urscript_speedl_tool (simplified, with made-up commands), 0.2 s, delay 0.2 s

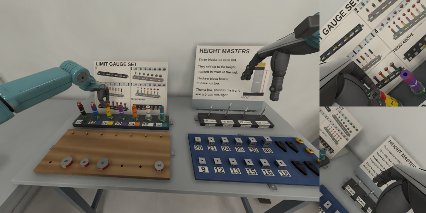R 273 159 319, 0 100 0, -5 0 100, 96, tips 15 -12 123, 21 106 124, 4 106 125. L -268 359 522, 0 100 0, -5 0 -100, 10, tips 16 -29 124, 15 -63 125, 6 -44 63. Base. Camera 462, 0 59 81, 100 0 0

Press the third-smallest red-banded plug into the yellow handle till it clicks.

right: speedl(in_tool([0.000, 0.000, 0.000, 0.00, 0.00, 0.00]), a=5)
right: rq_move(0)
right: set_thumb([0.000, 0.000, 0.000])
right: set_index([0.000, 0.000, 0.000])
right: set_middle([0.000, 0.000, 0.000])
left: speedl(in_tool([0.000, 0.000, 0.000, 0.00, 0.00, 0.00]), a=5)
left: rq_move(221)
left: set_thumb([0.000, 0.044, 0.010])
left: set_index([-0.005, -0.048, 0.010])
left: set_middle([0.000, 0.000, 0.000])
set_base([0.000, 0.000, 0.00])
